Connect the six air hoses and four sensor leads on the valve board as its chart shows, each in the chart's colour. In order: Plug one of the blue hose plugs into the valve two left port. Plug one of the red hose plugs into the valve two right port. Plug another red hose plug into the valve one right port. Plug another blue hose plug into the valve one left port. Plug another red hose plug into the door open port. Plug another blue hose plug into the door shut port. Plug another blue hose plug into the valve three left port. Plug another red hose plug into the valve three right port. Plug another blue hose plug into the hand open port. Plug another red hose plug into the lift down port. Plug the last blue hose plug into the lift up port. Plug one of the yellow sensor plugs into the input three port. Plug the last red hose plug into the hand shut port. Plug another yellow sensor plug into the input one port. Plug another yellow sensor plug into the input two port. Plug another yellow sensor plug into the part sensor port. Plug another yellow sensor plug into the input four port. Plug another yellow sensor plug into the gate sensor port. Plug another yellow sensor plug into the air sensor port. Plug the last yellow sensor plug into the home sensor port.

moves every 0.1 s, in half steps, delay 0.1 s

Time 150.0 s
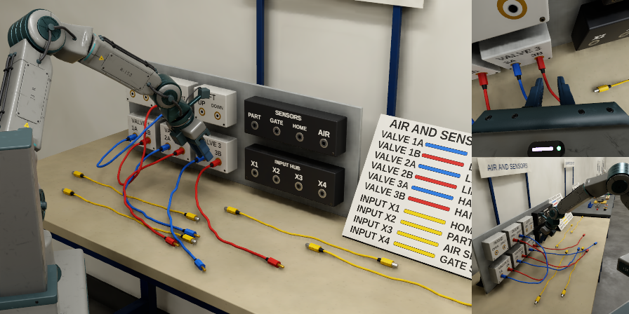C521 R478688726540586531561500420024e394593664

R501494457500540500500
R501496455500540500500
R501498455500540500500
R504500452500540500500
R505500450500540500500
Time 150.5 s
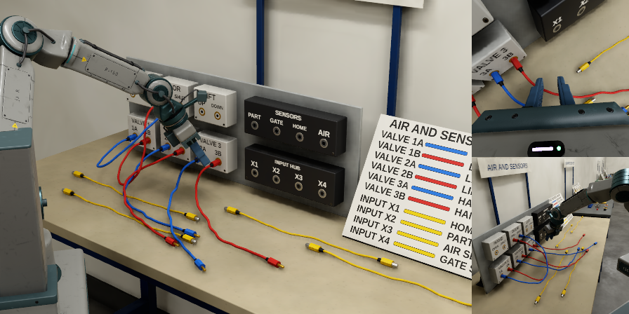C521 R479687714548586515528501404024e381598668

R505500450500540500500
R503500447500540500500
R503502447498540500500
R504500446498540500500
R504500444500540500500e485534521
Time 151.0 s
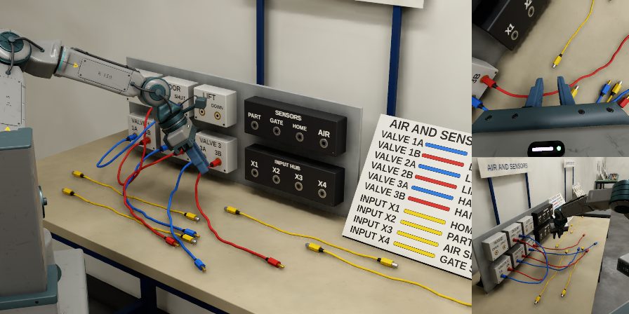C521 R480687700550586496492500400024e373606674

R505500440500540502500e490530518
R503502437500538502500e496528518
R504502435500540500500
R504500433500540500500
R505500431500540500500
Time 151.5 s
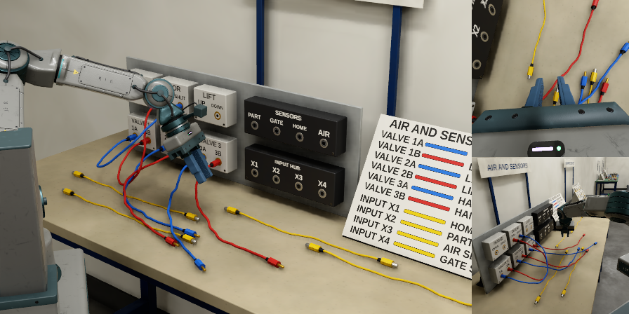C521 R480687684545587479456500410024e371614678

R503500427500540500500
R502500423500540500500
R504500417500540500500
R506500407500540500500e528514512
R505500401500538502500e534512511
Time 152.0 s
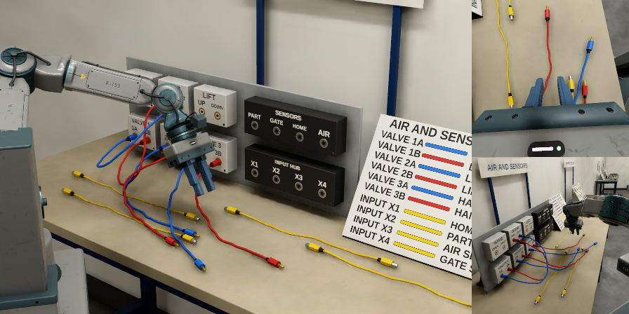C521 R481687664535587464427501432024e374618681

R507502393498536502500
R506506389498536500500
R507518393500530500500
R506528407500522500500
R505534431500514500500
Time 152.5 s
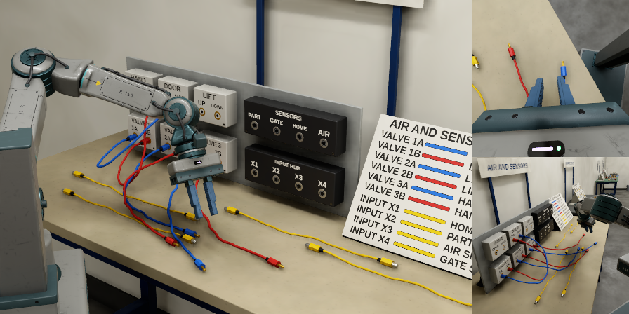C521 R483690636521587455410500457024e386619683

R501534455498510500500
R501520478
hold
hold
hold
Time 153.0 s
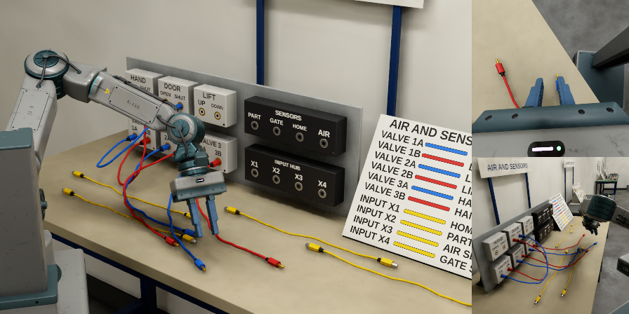C521 R483695628519586453407500463024e393620684

R500502500
R496512501502498500500
R487532501502496500500
R482548500500494500500e490514508
R480556500500492500500e492516509
R484552501500492500500
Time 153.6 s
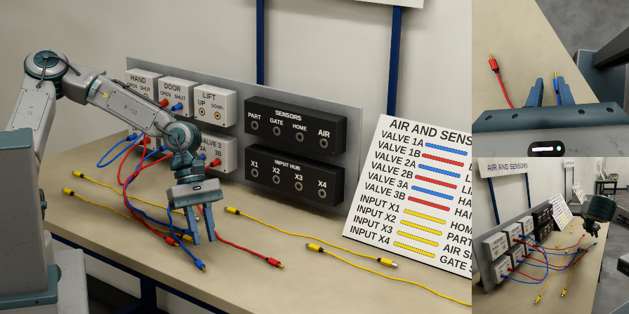C521 R481701628520587454408500460024e392621684

R489544502500494500500
R494536501500496500500
R496530499
R498520498
R500510500
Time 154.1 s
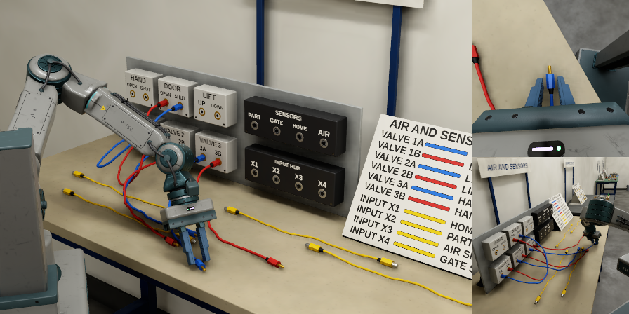C521 R478713628522587455410500456024e393623686

R500504502
R500504502502500500476
hold
hold
hold
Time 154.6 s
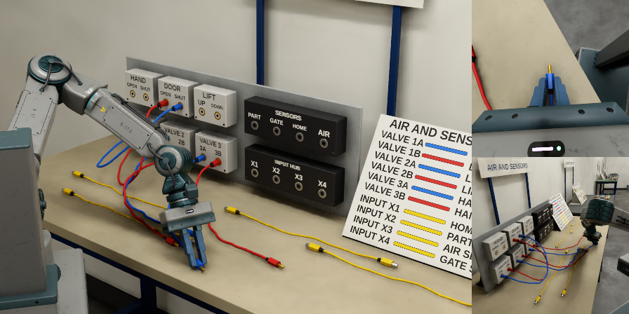C521 R478713628522587456410500456014e393623685

hold
hold
R500476510500496500500
R494448519500492498500
R485430534500484498500
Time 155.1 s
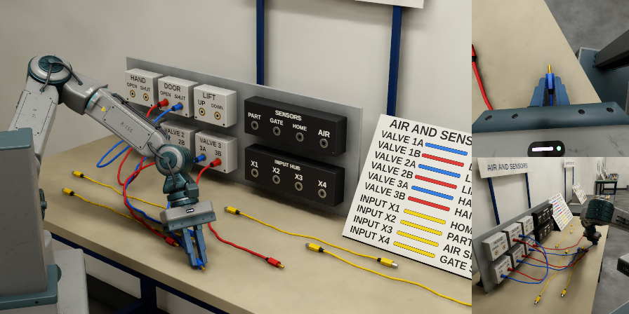C521 R478712629522587456411500455013e392623685

R475432548500476500500
R467442567500468502500
R460452581500464500500e404480471
R456462593500464500500e402490471
R453470596498464500500
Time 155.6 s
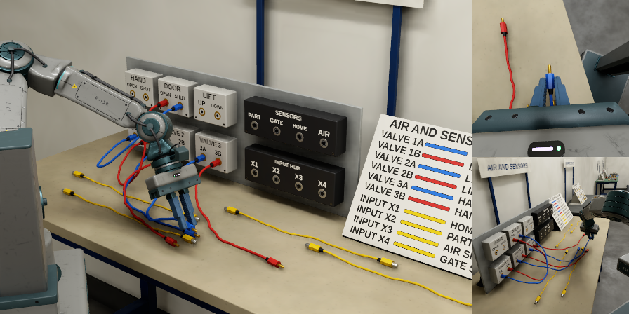C521 R471696643532587463424500435013e371614678

R453474596498464500500
R453476596500464500500
R453474596502464500500
R453474596502464500500
R450474598500462500500
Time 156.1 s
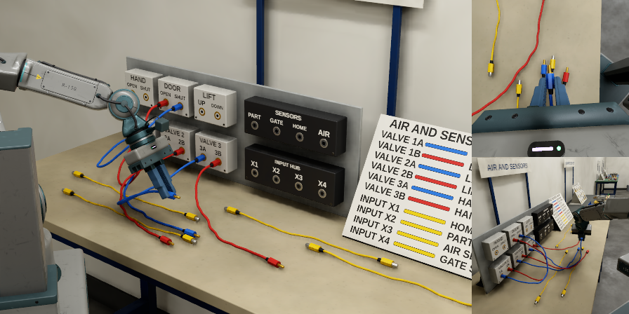C521 R459688668543587475449500414013e351611669

R450476598500462500500e462494469
R450474598500464500500
R450474598500464500500
R450474598500462502500
R450474598500462502500
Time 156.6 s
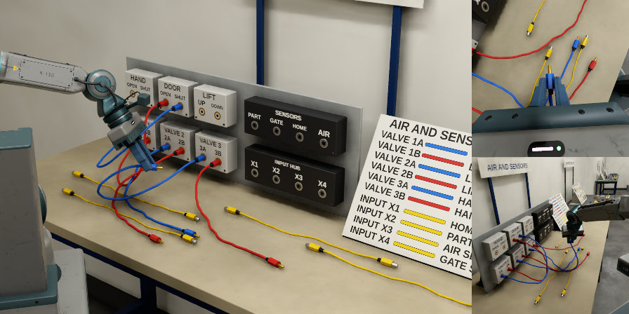C521 R446681694549586490481500402013e341609661

R450474598502464500500
R450474598502464500500e496494491
R448474597500462500500
R450474598500462500500
R450474598502464500500
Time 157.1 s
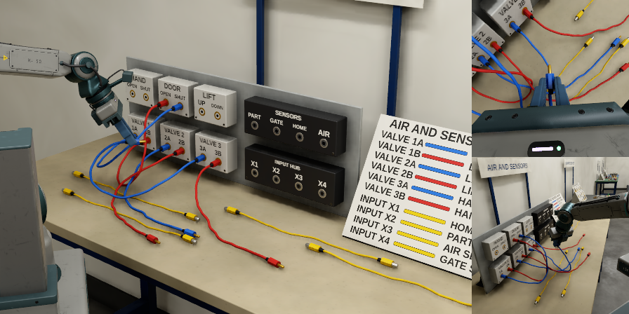C521 R433674720549587507515500401013e340607658

R451474596502464500500
R448474597500462500500
R448474597500462500500e521502517
R448474597502462500500e522506521
R450476598502464500500
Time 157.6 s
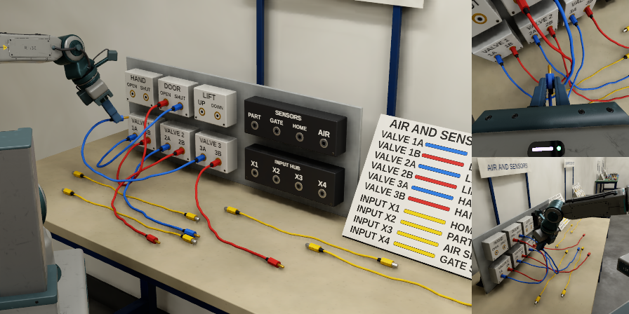C521 R419667746544587523547500412013e345605660

R460478600500464500500
R472486600500464500500
R493496591502468500500
R514506577502474500500
R526512559502484500500
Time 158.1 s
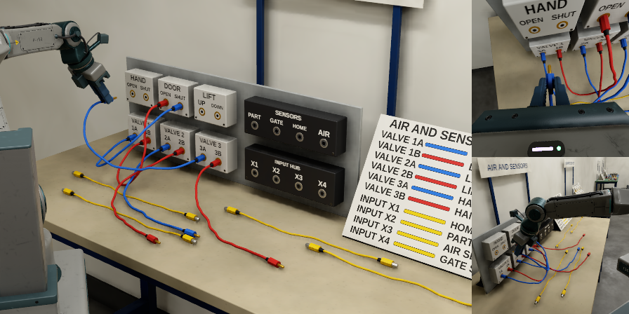C521 R410663771535587536572499431013e355609670

R528514543
R518510522
R505504507
hold
hold
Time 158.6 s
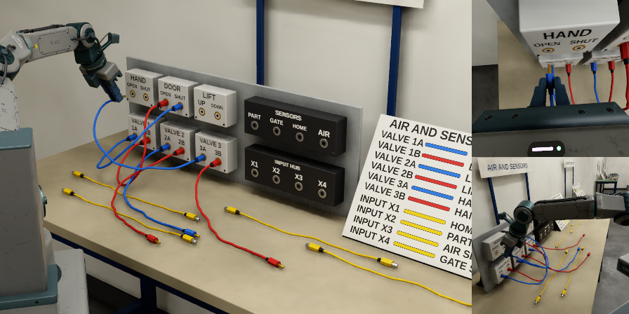C521 R415666781532587539577500436013e364614677

R502500500
hold
hold
hold
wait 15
R507500508
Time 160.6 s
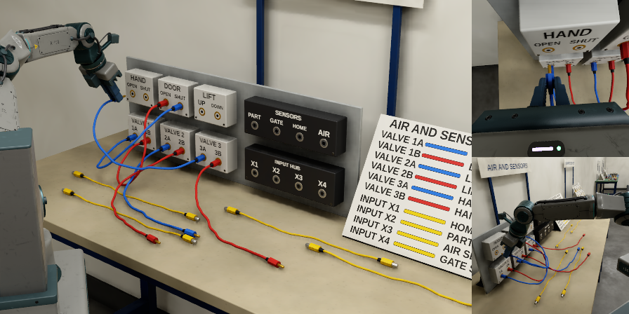C521 R415666781532587539577500436013e364614677

R511500515
R517500518
R515500517500500502500
R515498517
R515500517
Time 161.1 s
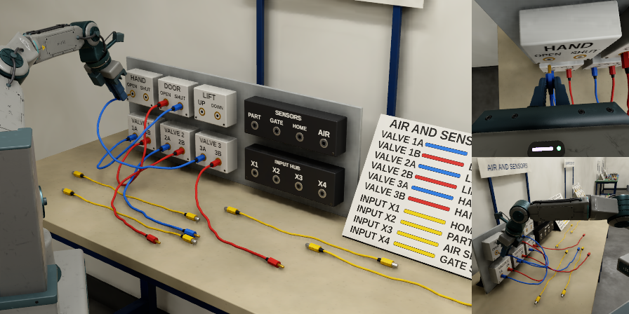C521 R418665785532587538577500436013e368617680

R513500515
R511500515
R513502517
R516500520
R518500520
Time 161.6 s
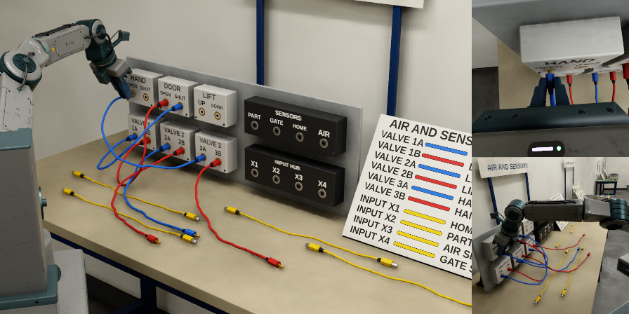C521 R421665788531587537576500436013e374621683

R520502523
R518502522
hold
R508500510
R503500503
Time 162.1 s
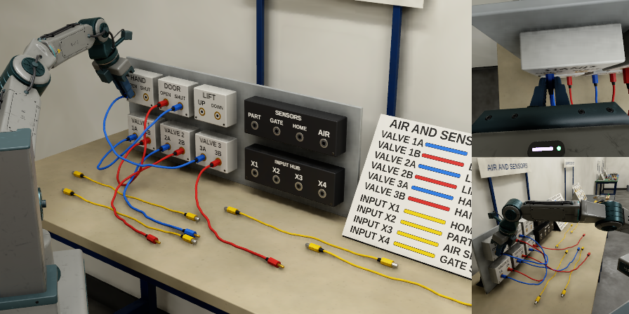C521 R422665789531588536577500436013e379624685

R500500500
R500500498
R498500498
R498500498
R498500498
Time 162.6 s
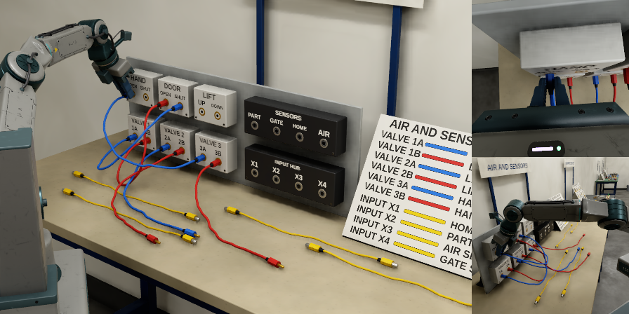C521 R422665789531587539577501436013e376621684

hold
R498500498498500500511
hold
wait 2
R498496498
R489480483
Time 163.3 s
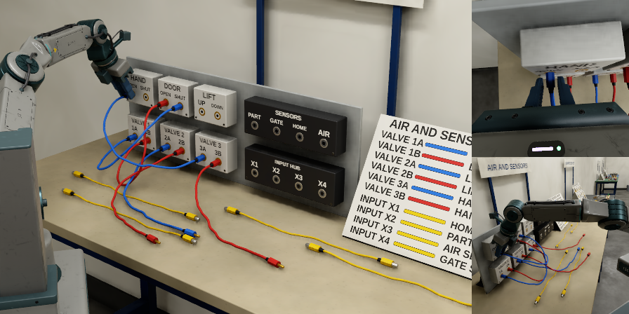C521 R422666789531587538577500436024e376622683

R481464465502502500500e455464472
R483462437502512500500
R496474415500522500500
R517494401498530500500
R533510395498536500497
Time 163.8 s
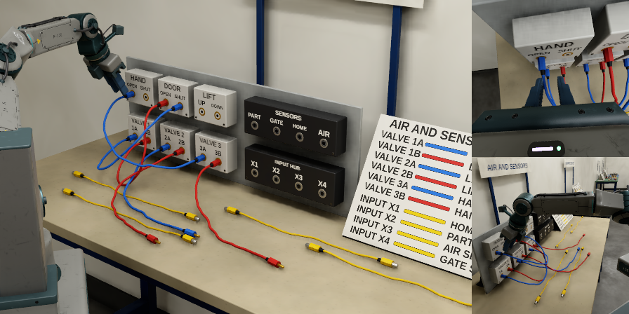C521 R419659777534587536572501430024e364612675

R539520394500540500500
R542524392500540500500e452488467
R542526392498540500500
R539530394498540500500
R539534396498540500500
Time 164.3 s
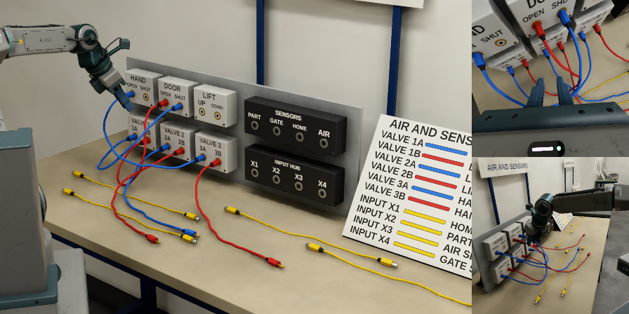C521 R428663749544587523545501410021e351605665

R539536396498540500500
R536538397498540500500
R536540397500540500500e476520499
R536542397500540500500
R536542399498540500500
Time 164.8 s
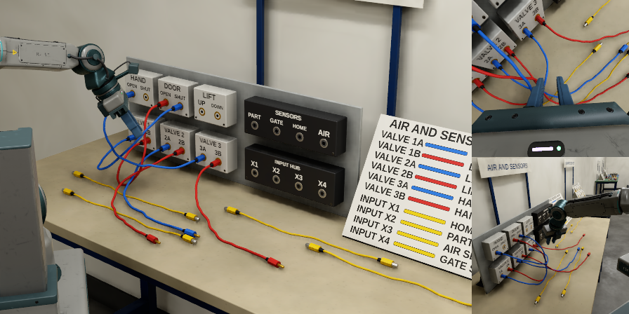C521 R438673722549587506510501401021e344607661

R536540399498540500500
R536540397500540500500
R536540397500538500500
R536536397498538500500e508520522
R536534397498538500500e513522527
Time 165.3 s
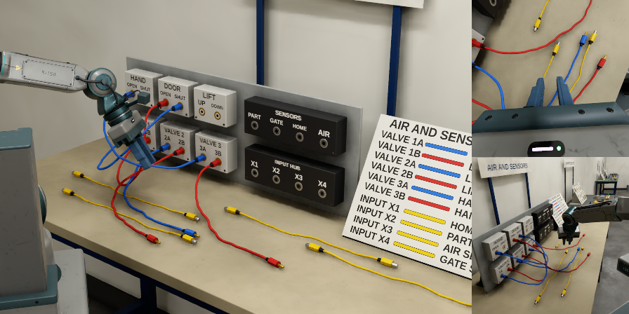C521 R447684695548587488474501403021e343611663

R534534397500540500500e523518527
R534536397500540500500e533516529
R534538399500538500500e540520535
R531542411500536500500e545520538
R527546422500532500500e547520537
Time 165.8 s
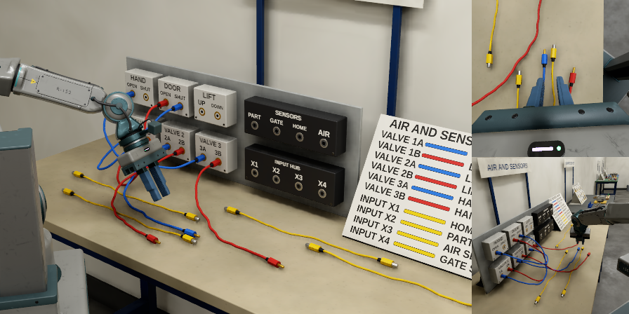C521 R456693668541587472442501418021e349615671

R518544443500526500500
R510536463500518500500
R506522483498510500500
R503508495
hold
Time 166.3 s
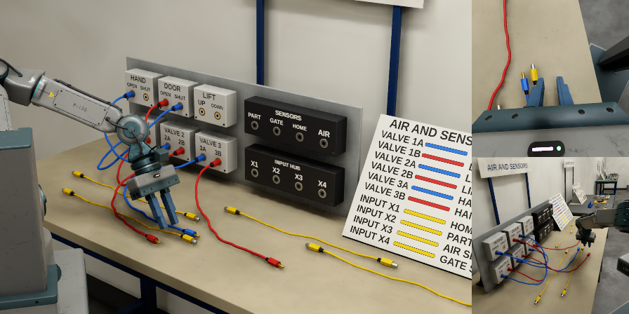C521 R461703654534587464426500432021e359620678

hold
R476498507502500500503
R452498516
R443496516
R454498513
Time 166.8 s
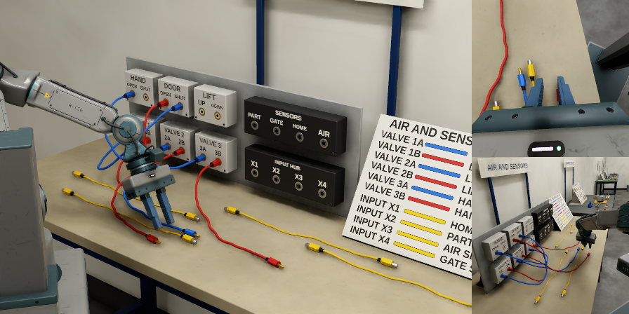C521 R456703656534587464426501432024e354620676

R474500507500500502500
hold
hold
R502500500
R502502500
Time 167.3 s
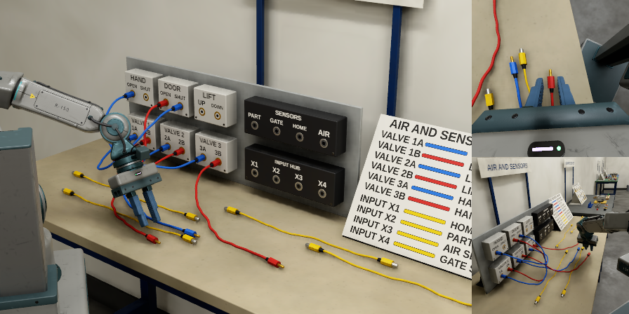C521 R449703658533587464426500432024e348621673

R502520502
R502536502498500500500
R500540502
R500532500
R500526500
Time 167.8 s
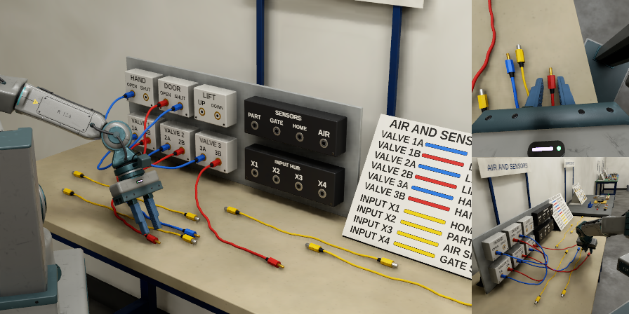C521 R450709658534587463426499432024e349624676

R500522500
R500514500
hold
hold
R500502500500500500476
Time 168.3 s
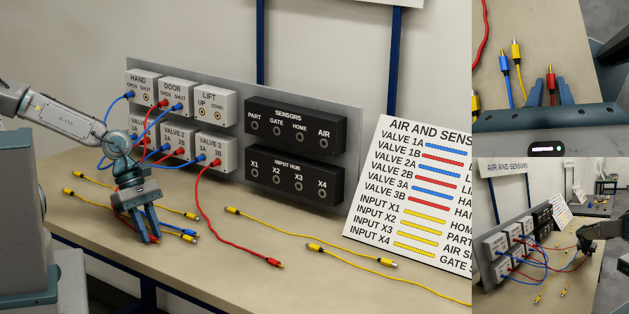C521 R450713658534587463426500432024e350625677

hold
hold
hold
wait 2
R497480505500496500500e486496491
R494458511500490500500
